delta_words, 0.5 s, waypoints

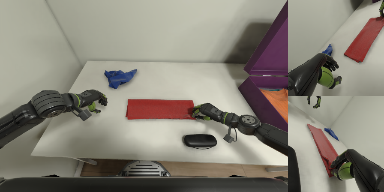R 292 556 296, -28 91 30, -64 -41 65, 1, tips 15 36 125, 26 50 125, 4 54 126, -13 52 122, -28 54 110. L -207 447 281, 5 100 8, -42 10 -90, 26, tips 15 -26 124, 21 -67 125, 4 -67 125, -12 -68 122, -27 -70 109. Base. Head 0 52. Camera 586, 0 79 62, 100 0 0

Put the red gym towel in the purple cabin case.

R right 0 open 26t500490499i495518500m500513499r500517499l501515499 L right 0t500500500i500500500m500500500l500500500 B500500500 E499500
